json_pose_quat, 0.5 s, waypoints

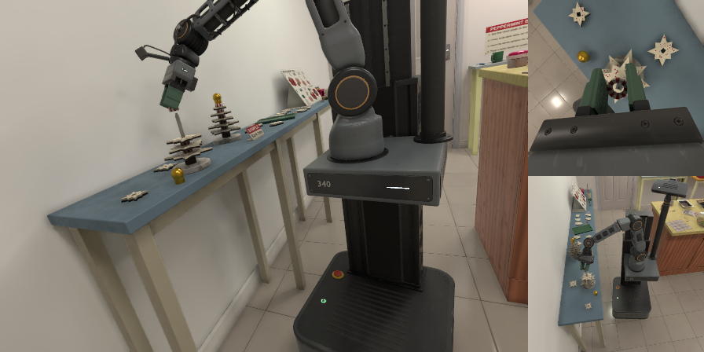R 301 -409 1052, 54 -20 -82, -35 -94 0, 26. Base. Camera 752 226 1042, -74 -60 -32, -57 80 -20
{"arm": {"position": [0.301, -0.409, 1.052], "rotation": [0.053, 0.938, -0.169, 0.299], "gripper": 0.026}, "base": [0.000, 0.000, 0.000]}

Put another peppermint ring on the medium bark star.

{"arm": {"position": [0.299, -0.408, 1.035], "gripper": 0.024}}
